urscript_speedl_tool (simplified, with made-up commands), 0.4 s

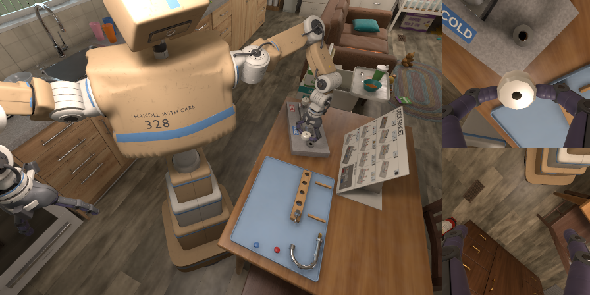R -399 499 202, 0 100 0, 94 0 33, 126, tips 0 -74 146, 0 74 147. L 403 781 735, -1 100 0, 60 0 -80, 41, tips 0 30 130, 0 -28 130. Base. Camera 1663, -2 76 65, 100 2 0

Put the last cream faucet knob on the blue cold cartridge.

right: speedl(in_tool([0.000, 0.000, 0.000, 0.00, 0.00, 0.00]), a=5)
right: rq_move(0)
right: set_thumb([0.000, 0.000, 0.000])
right: set_index([0.000, 0.000, 0.000])
left: speedl(in_tool([0.212, -0.127, -0.024, 0.00, 0.01, 0.25]), a=5)
left: rq_move(203)
left: set_thumb([0.000, 0.000, 0.000])
left: set_index([0.000, 0.000, 0.000])
set_base([0.000, 0.000, 0.000])
